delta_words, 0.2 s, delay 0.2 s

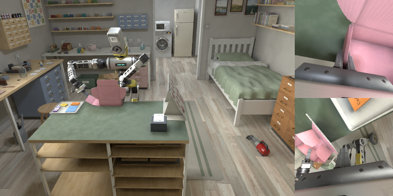R -611 836 1864, 57 82 -4, -75 54 39, 0. L -259 851 1790, -2 81 -58, -100 0 4, 9. Base. Camera 1704, -1 42 91, 100 3 0

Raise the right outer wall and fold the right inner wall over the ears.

R right 28 up 37 near 9 tipnear 6 ccw 7 tipleft 1 open 15 L down 4 tipaway 0 close 3 B500500500
